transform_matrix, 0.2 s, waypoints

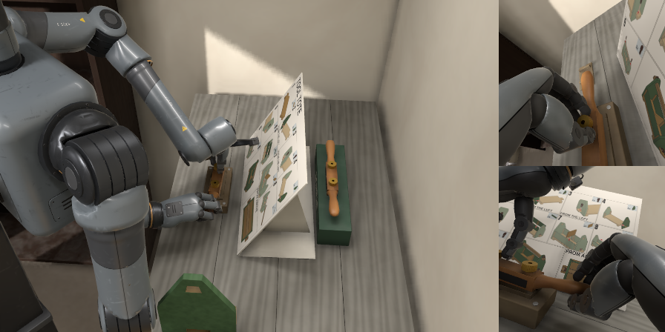R 388 -55 65, 69 -7 -72, 51 -66 55, 21, tips 17 28 124, 25 63 125, 6 66 125, -13 41 65. L 510 33 80, 0 1 -100, -53 -85 -1, 17, tips 17 -30 124, 25 -63 125, 6 -63 124, -13 -40 66. Base. Camera -188 -747 1063, 53 50 -69, 69 -72 0
right matrix: 0.512 0.514 0.688 0.388 0.752 -0.655 -0.070 -0.055 0.415 0.553 -0.722 0.065; gripper: 0.021; thumb: 0.017 0.028 0.124; index: 0.025 0.063 0.125; middle: 0.006 0.066 0.125; ring: -0.013 0.041 0.065
left matrix: 0.847 -0.531 0.000 0.510 -0.531 -0.847 0.009 0.033 -0.004 -0.007 -1.000 0.080; gripper: 0.017; thumb: 0.017 -0.030 0.124; index: 0.025 -0.063 0.125; middle: 0.006 -0.063 0.124; ring: -0.013 -0.040 0.066
base: 0.000 0.000 0.000

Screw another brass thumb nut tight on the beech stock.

right matrix: 0.512 0.514 0.688 0.388 0.752 -0.656 -0.070 -0.055 0.415 0.553 -0.722 0.065; gripper: 0.019; thumb: 0.017 0.030 0.123; middle: 0.006 0.065 0.124; ring: -0.013 0.041 0.064
left matrix: 0.706 -0.708 -0.005 0.510 -0.708 -0.706 0.003 0.034 -0.006 0.001 -1.000 0.080; gripper: 0.010; thumb: 0.018 -0.039 0.121; index: 0.025 -0.060 0.123; middle: 0.006 -0.060 0.122
